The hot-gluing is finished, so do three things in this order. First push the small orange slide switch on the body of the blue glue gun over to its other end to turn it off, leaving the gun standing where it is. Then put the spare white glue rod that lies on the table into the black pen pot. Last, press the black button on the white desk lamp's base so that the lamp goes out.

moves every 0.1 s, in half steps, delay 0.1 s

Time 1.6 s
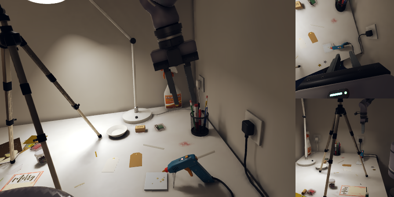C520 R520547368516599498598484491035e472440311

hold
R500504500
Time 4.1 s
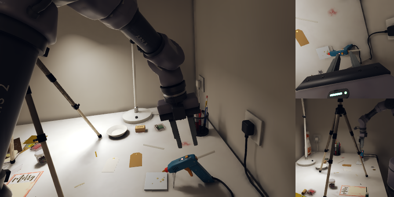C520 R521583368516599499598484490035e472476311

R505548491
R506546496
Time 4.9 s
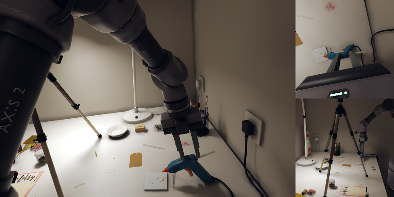C520 R522593367516599498598484490030e475479315

R500502500499500508490
R502502501500500511490
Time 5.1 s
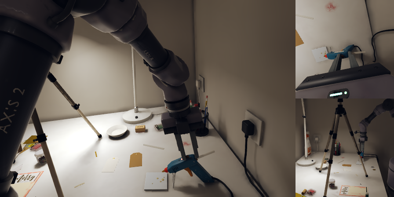C520 R522593367514599499599486491027e476479315

R504504500502500511500
R503502499502500511500
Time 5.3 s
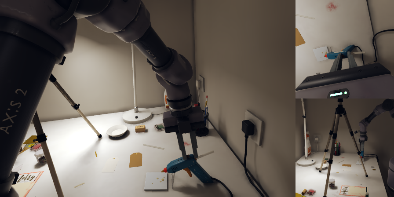C520 R522593367510599499599490491022e477480315

R503500499500500511500
hold
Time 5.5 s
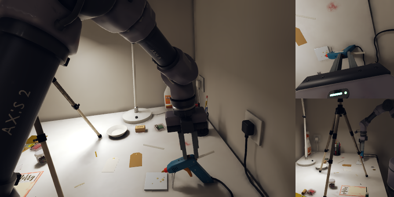C520 R522593367506600500599494491022e478480314

R502502501
hold
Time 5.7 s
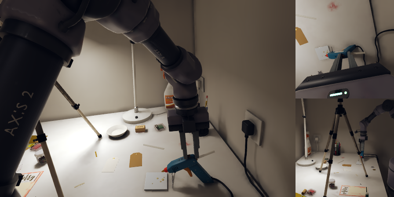C520 R522593367504600499600496491022e479481315

hold
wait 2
R500502500502500501510
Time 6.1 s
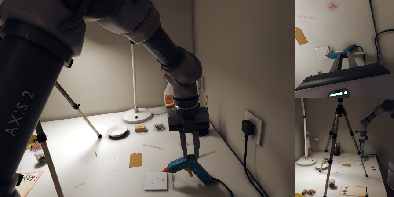C520 R522593367504600499600496491022e479481315

R500502500502500501507
R500502500499500502500
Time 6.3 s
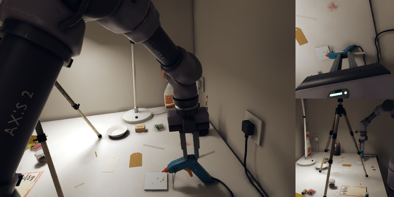C520 R522593367504600500600496491022e479481315

hold
hold
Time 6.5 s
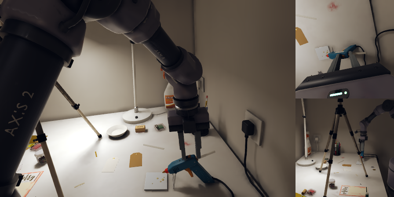C520 R522593367503600500600497491032e479481315

hold
R500494500500502500500
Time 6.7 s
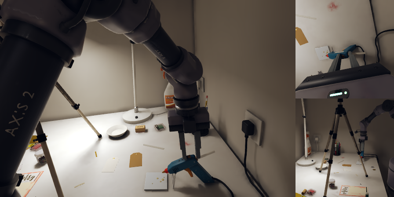C520 R522593367503600500600497491030e479481315

R500484500
R499478502499508502500
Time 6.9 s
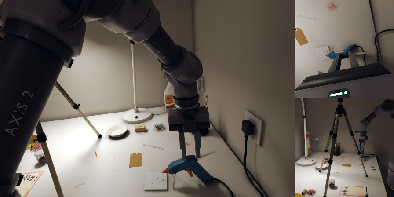C520 R522592367503600500599497490029e479481315

R499480504497520503500
R499484504496530505500
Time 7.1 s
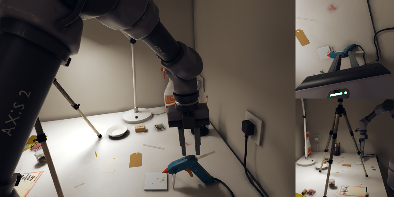C520 R522589367502600499599497485029e479480314

R498490506496534505500
R498494510496534505500
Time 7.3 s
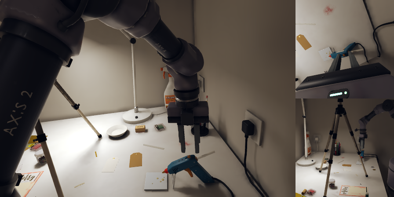C520 R522588368500600497596499473029e479480314

R496496511496534505500
R495496513497534507500
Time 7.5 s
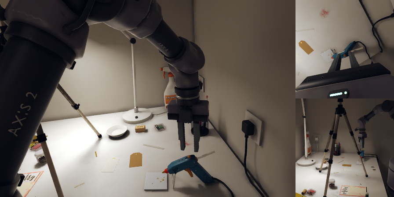C520 R522587369498600496592500460029e480482316

R493498517497534507500
R493500519498536506500
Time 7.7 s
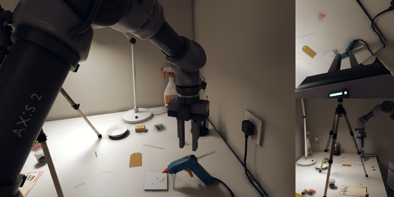C520 R521586370495600495586502448029e481483317

R490500520498534506500
R489502522499534508500
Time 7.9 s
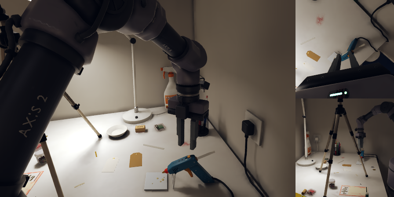C520 R520587373492600495577503437029e482484318

R488504525499534508500
R487506529499534508500
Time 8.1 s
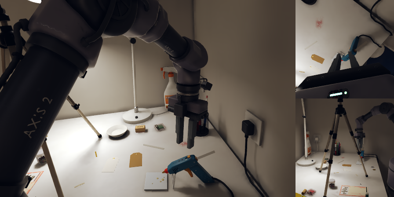C520 R519587375488599495568505427029e483486320

R486508531498534510500
R485510533498534510500
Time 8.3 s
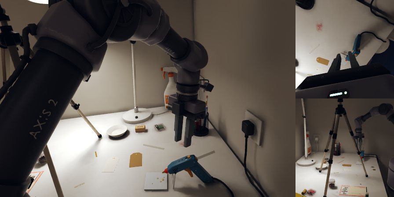C520 R517588378485599496558506419029e484488322

R484512537500534511500
R483512538500534511500
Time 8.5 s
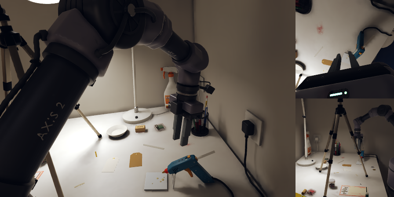C520 R516589382480598498546507411029e485491324

R483514538500534511500
R480518540500534511500
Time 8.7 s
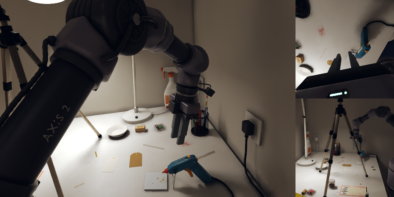C520 R514590387476597500533508406029e486494326

R481518542501534509500
R481520542501534509500
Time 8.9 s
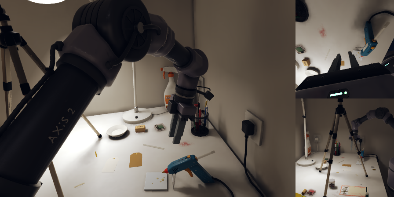C520 R511592391473596503520509402029e487496328

R481522542500534511500
R481522544500534511500
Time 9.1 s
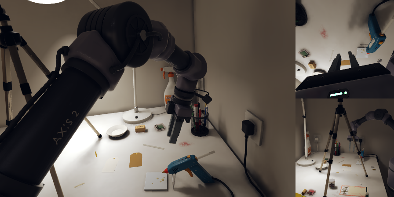C520 R509594396470595506507509401029e487499330

R481524542498534510500
R482524540498534510500
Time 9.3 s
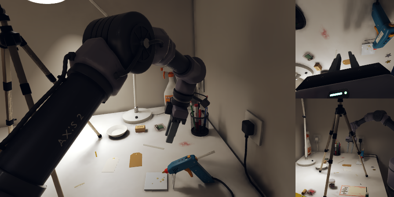C520 R507597401467594510493508401029e488502333

R485526539498534510500
R485526537498534510500
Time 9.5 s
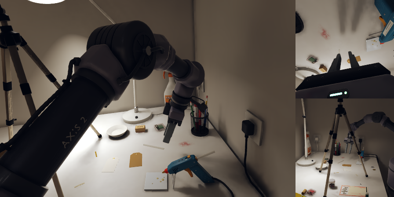C520 R505600405465593513480506402029e488505335

R485526537496534509500
R488524532497530507500
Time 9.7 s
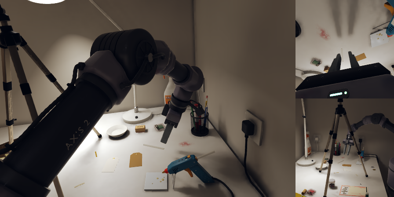C520 R504603409463591516467503406029e489508336

R491518524499524504500
R495510513499516502500
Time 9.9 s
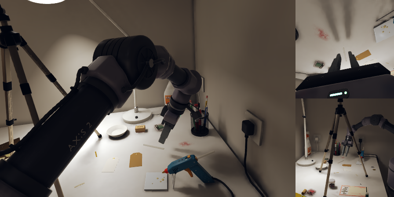C520 R502605413462591518457500410029e489511338

hold
hold
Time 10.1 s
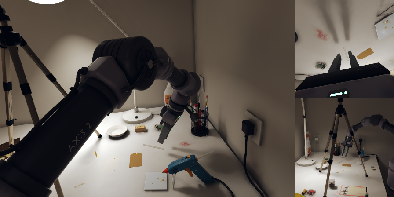C520 R502606414463591520453500412029e488512339

hold
R496514500
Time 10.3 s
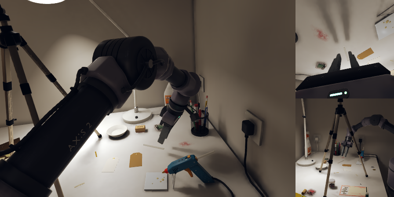C520 R502606414463591520453500412029e488512338

R493530502
R490538503
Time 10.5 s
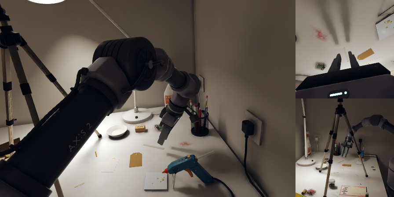C520 R501608414463591520453500412029e488512339

R491538501500498500500
R494528500
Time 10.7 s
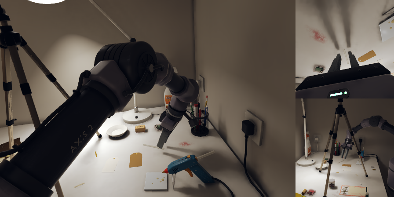C520 R500613414463591520453500412029e488514340

R497516501
R500508500
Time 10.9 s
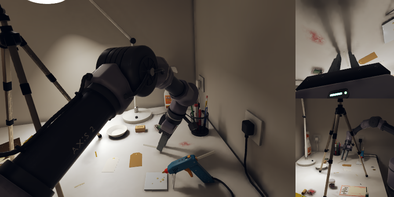C520 R499615414462591520453500412029e488516341

R502506501
hold
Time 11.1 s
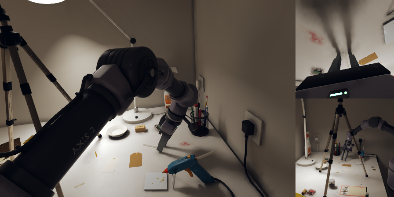C520 R500616414462591520453500412029e489516341

hold
R500500500500500500471
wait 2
